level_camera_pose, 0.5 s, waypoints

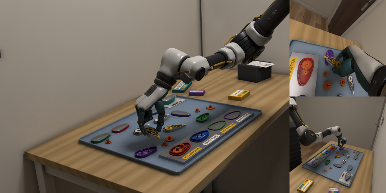R -16 478 1121, 1 100 1, -91 1 -41, 17, tips 15 24 124, 15 68 125, 6 44 65, -10 41 58, -22 42 52. Base. Camera 546, -2 31 95, 100 8 0
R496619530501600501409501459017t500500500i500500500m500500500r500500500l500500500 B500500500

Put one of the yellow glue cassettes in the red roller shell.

R504619525501600500466500406002t500507499i501493498l501499500
